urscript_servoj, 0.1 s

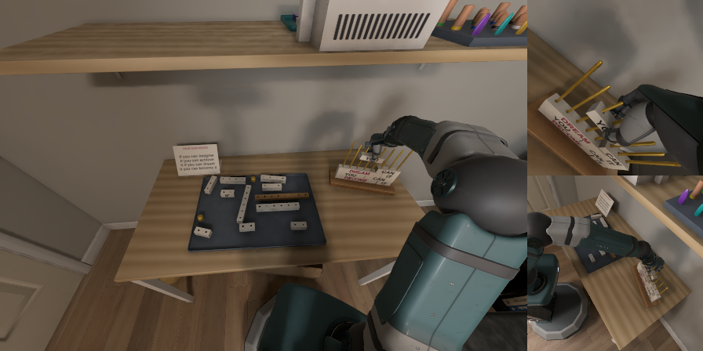R joints -2 27 87 27 -15, 705 31 937, 5 -16 -99, 97 25 1, 19, tips 14 29 125, 24 63 126, 7 63 125. Torso joints 487. Base. Head 26 49. Camera 11 207 1437, 60 28 -75, 43 -90 0
servoj([-0.0388, 0.4789, 1.5151, 0.4711, -0.2648])
rq_move(203)
set_thumb([0.014, 0.029, 0.125])
set_index([0.024, 0.063, 0.126])
set_middle([0.007, 0.063, 0.125])
set_torso([0.487])
set_base([0.000, 0.000, 0.0000])
set_head([0.4453, 0.8485])

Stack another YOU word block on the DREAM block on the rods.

servoj([-0.0401, 0.4940, 1.5379, 0.4329, -0.2638])
rq_move(242)
set_thumb([0.016, 0.041, 0.122])
set_index([0.023, 0.056, 0.124])
set_middle([0.007, 0.059, 0.124])
